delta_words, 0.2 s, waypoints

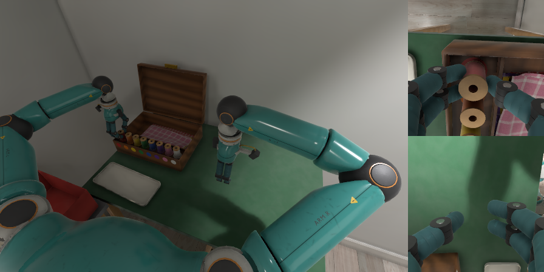R 58 517 391, 0 100 0, -38 0 -93, 24, tips 0 -21 146, 12 20 146, -12 20 147. L -387 602 687, 0 100 1, 38 0 92, 18, tips 0 17 145, 12 -18 146, -12 -17 146. Base. Camera 1479, -2 68 74, 100 3 0

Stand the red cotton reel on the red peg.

R close 1t500500500i500500500m500500500 L down 4 close 14t500489496i500511496m500511496 B500500500
